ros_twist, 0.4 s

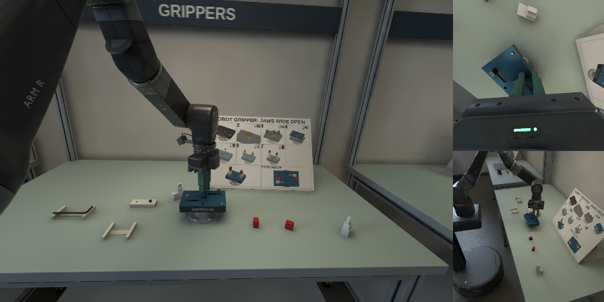R 578 -211 76, 0 0 -100, 91 -41 0, 15. Base. Camera -1 -278 396, 95 0 -32, 1 -100 4

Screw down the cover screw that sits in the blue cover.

twist: {linear: {x: 0.000, y: -0.001, z: 0.001}, angular: {x: 0.00, y: 0.00, z: 2.03}}
gripper: {position: 0.015}
cmd_vel: {linear: {x: 0.000, y: 0.000}, angular: {z: 0.000}}
